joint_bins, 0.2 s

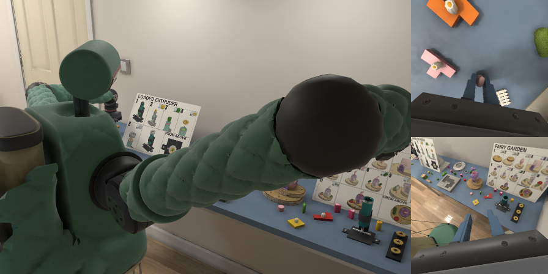R joints 9 125 -12 115 -17 45 115, 629 -474 390, 40 60 -70, 84 -55 0, 35. L joints 103 82 -120 61 100 -75 6, 616 995 21, 0 0 -100, 48 -88 0, 16. Torso joints 579. Base. Camera -304 -910 795, 61 71 -36, 77 -64 2

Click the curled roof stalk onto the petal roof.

128 128 128 128 128 128 128 81 136 135 134 139 118 118 129 24 128 128 128 128
